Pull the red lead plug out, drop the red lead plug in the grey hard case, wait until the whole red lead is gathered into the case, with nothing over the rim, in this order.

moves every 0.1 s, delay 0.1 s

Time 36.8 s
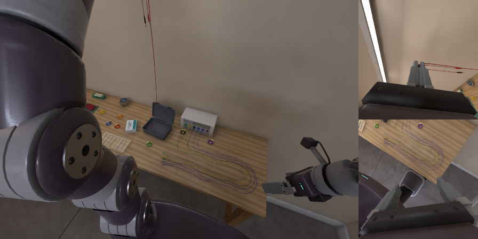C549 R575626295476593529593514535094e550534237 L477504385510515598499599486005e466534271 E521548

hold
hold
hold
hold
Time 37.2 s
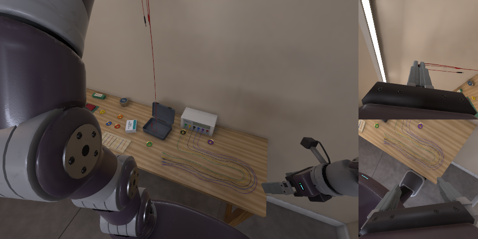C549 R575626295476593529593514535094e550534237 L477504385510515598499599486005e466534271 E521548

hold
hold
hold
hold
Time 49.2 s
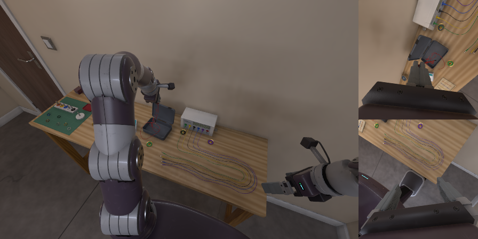C549 R575626295476593528593514535094e550534236 L473627400508587549487549414005e467543312 E521548

L502446497510496499500
L501446497512497499500
L501445497512498499500
L500445496513498499500
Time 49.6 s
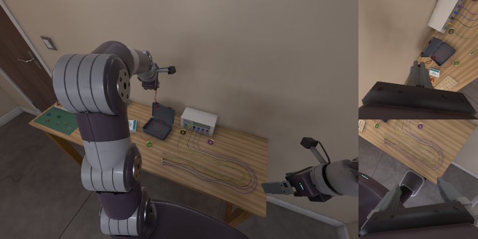C549 R575626295476593529593514535094e550534237 L474604399506578563492563423005e467537298 E521548

L500446496513498499500
L500446496513498499500
L500445497513498499500
L499445497513499499500
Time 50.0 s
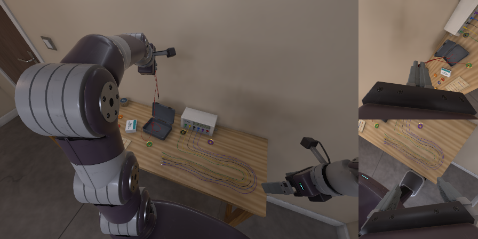C549 R575626295476593529593514535094e550534237 L474581398505564577495577437005e467534286 E521548

L499446496513499499500
L498445496513499499500
L498445496512499499500
L498446497512499499500
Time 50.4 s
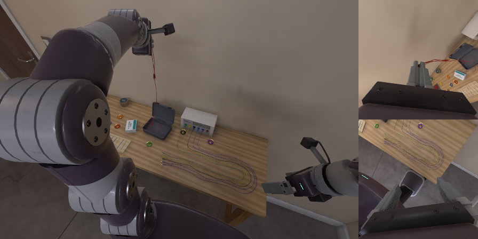C549 R575626295476593529593514535094e550534237 L473557397505548587497588452005e466533278 E521548

L498445497513499499500
L497445496513500500500
L497445496513500500500
L497446496512499499500
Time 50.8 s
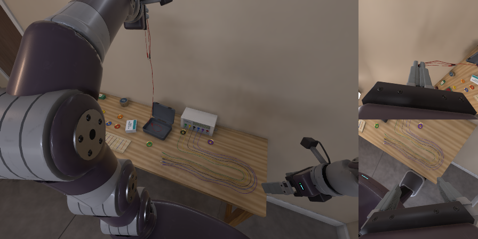C549 R575626295476593529593514535094e550534237 L472533396505531595498595469005e466533274 E521548

L498446496513499499500
L498447496513500500500
L498449496512500500500
L498459497509499499500
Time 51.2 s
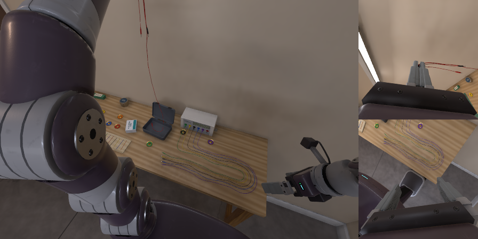C549 R575626295476593529593514535094e550534237 L471510394505514599499599486005e466533276 E521548

L498473498507499499500
L499486499504500500500
hold
hold
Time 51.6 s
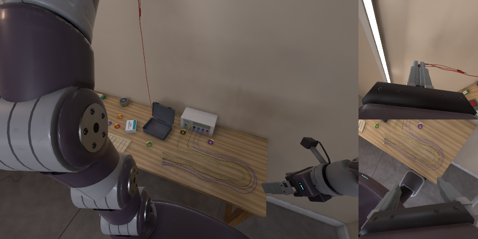C549 R575626295476593529593514535094e550534237 L471503394504508600500600492005e466534277 E521548

hold
hold
hold
L500500500
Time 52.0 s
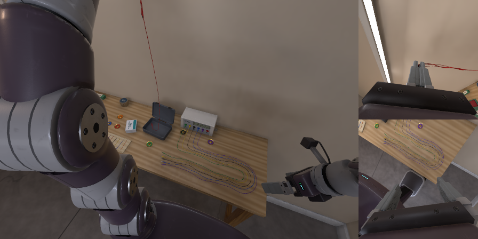C549 R575626295476593529593514535094e550534237 L470503394504508600500600492005e466534277 E521548

hold
hold
hold
hold
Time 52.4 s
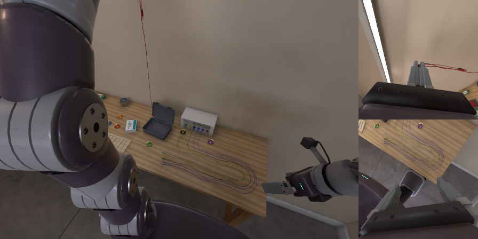C549 R575626295476593529593514535094e550534237 L471503394504508600500600492005e466534277 E521548

hold
hold
hold
hold
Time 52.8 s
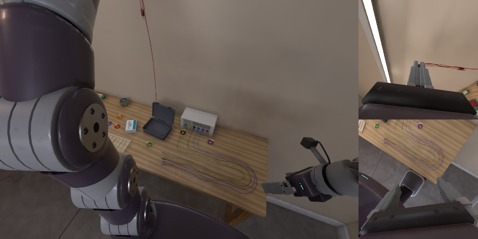C549 R575626295476593529593514535094e550534237 L471503394504508600500600492005e466534277 E521548

hold
hold
hold
hold
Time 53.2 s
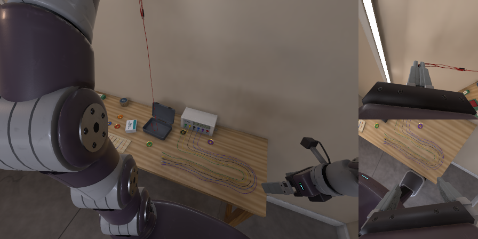C549 R575626295476593529593514535094e550534237 L471503394504508600500600492005e466534277 E521548

hold
hold
hold
hold
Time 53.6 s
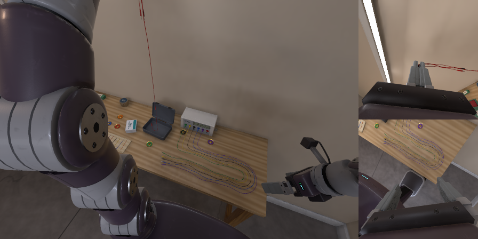C549 R575626295476593529593514535094e550534237 L471503394504508600500600492005e466534277 E521548

hold
hold
hold
hold
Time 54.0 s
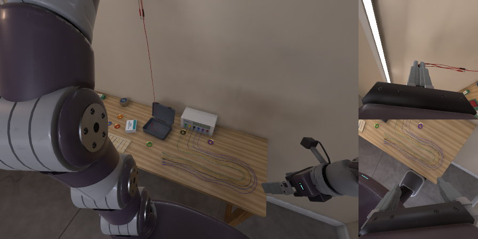C549 R575626295476593529593514535094e550534237 L471503394504508600500600492005e466534277 E521548

hold
hold
hold
hold
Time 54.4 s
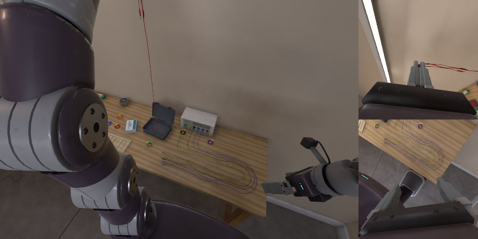C549 R575626295476593529593514535094e550534237 L471503394504508600500600492005e466534277 E521548

L502504504
L505508510500501500500
L505513517499501500500
L502517522
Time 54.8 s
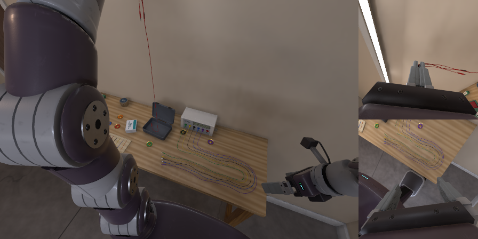C549 R575626295476593529593514535094e550534237 L472507398505509599500600491005e466534280 E521548

L498519524498500500500
L493520523497498500500
L488518522497497500500
L483517522498496500500
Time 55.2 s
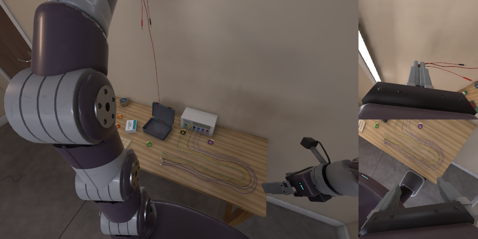C549 R575626295476593529593514535094e550534236 L469515409503513599500599487005e466534288 E521548

L479517520497496500500
L477519518497495500500
L478522511496495500500
L482524504494496500500
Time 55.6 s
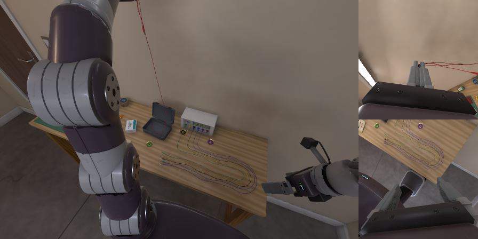C549 R575626295476593529593514535094e550534236 L460524416496518598501598482005e465536294 E521548

L488527496493497500500
L493528490492498500500
L498529485492499499500
L503529483492500499500
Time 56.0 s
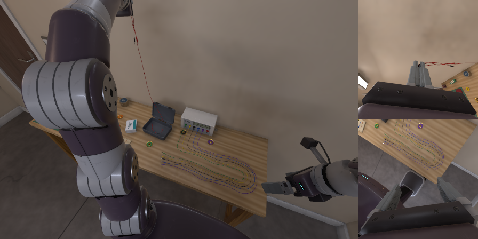C549 R575626295476593529593514535094e550534236 L457537413494528596502596472005e465535291 E521548

L506527481492501500500
L508527479491502500500
L511525477491502499500
L513524475490503499500
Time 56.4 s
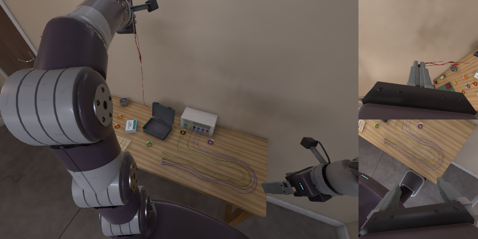C549 R575626295476593529593514535094e550534236 L460549404496539592502592461005e466534283 E521548

L516524473489504500500
L520525473489505500500
L523526476489505500500
L524528481490506500500
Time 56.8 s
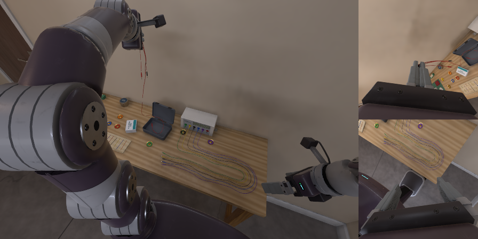C549 R575626295476593529593514535094e550534237 L468560394501553585499585447005e466533276 E521548

L524530491492506500500
L521530502494505500500
L514532515496504500500
L508532524498502499500
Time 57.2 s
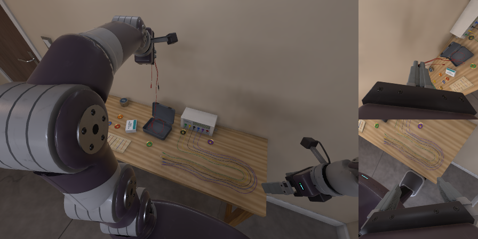C549 R575626295476593529593514535094e550534237 L476573394507561579494579440005e466534280 E521548

L500532530497500500500
L492529532496498500500
L486526532496496500500
L481523529497495500500
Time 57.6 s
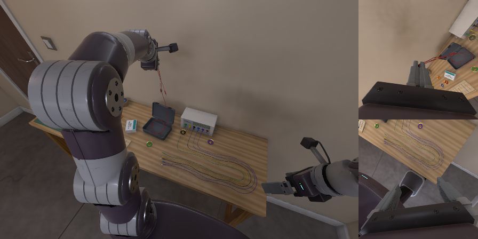C549 R575626295476593529593514535094e550534236 L474587407505566575496575434005e467536296 E521548

L476521526498495500500
L473520522498495501500
L471522517497495501500
L471524510496495500500
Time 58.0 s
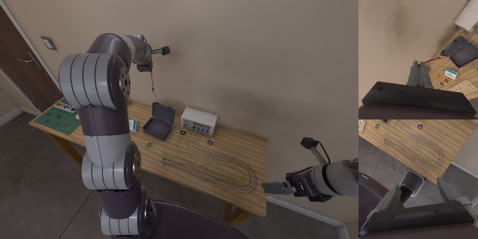C549 R575626295476593529593514535094e550534236 L463597417500570572501572430005e465541308 E521548

L476527501494496500500
L482530493492498500500
L490533486490501500500
L498534482489503500500
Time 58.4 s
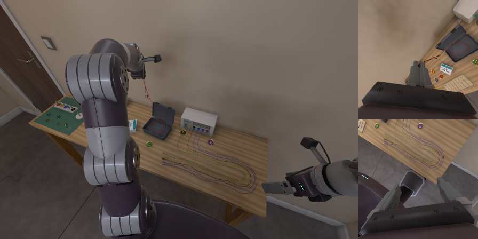C549 R575626295476593529593514535094e550534236 L456611415498578563503563422005e463544313 E521548

L504533482490504500500
L508532482491506500500
L510530482491506500500
L512527482492506500500
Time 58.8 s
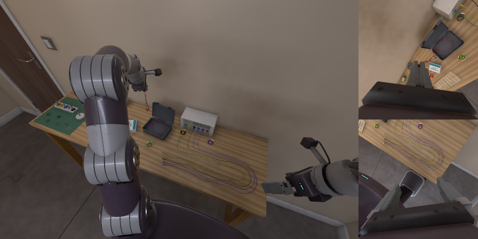C549 R575626295476593529593514535094e550534236 L458625408502586551496551414005e463545316 E521548

L515526482493507500500
L518525481494507501500
L520526482494507501500
L522527485495507501500
